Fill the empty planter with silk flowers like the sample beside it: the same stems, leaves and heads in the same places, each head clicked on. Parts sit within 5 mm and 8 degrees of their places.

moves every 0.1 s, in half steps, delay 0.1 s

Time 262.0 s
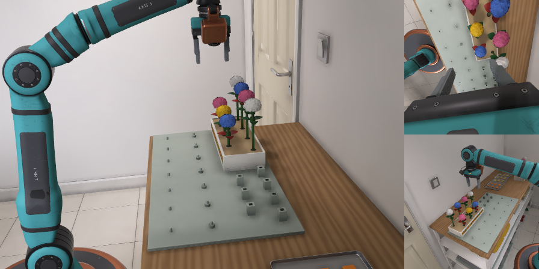C523 R510564546500600500600500509075

done
